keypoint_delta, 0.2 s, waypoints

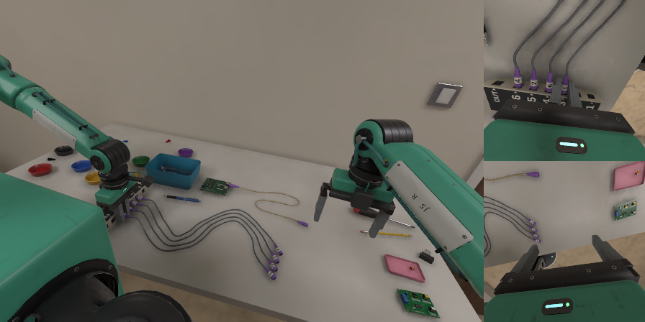R 269 358 381, 0 100 0, 95 0 -31, 110. L -306 528 521, 0 100 0, -23 0 -97, 12. Base. Camera 1346, 5 50 86, 100 -10 0

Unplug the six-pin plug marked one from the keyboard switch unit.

R500500500499500500499500500 L510500497504499512499499490 B500500500
